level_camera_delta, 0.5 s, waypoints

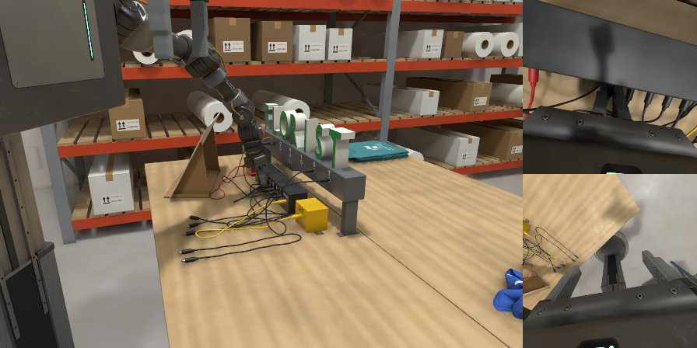R -101 -4 510, 0 100 0, -20 0 -98, 110. L -2 482 1346, 22 97 7, 32 0 -95, 11. Base. Camera 530, 0 32 95, 100 1 0

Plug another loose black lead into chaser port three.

R501500500 L503500500500500499512 B500500500
